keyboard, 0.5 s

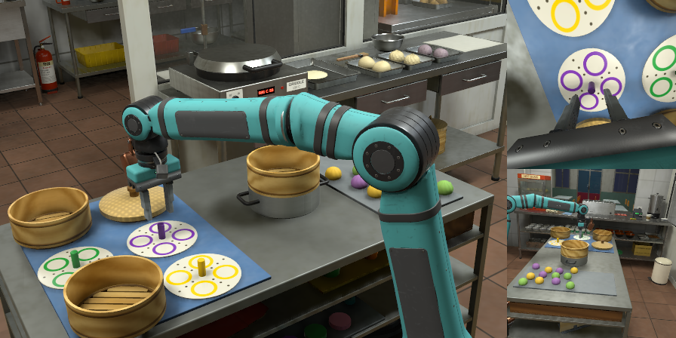R -244 652 1218, 0 100 0, -81 0 -59, 44. Base. Camera 736, -2 42 91, 100 4 0

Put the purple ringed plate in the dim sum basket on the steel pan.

> f38
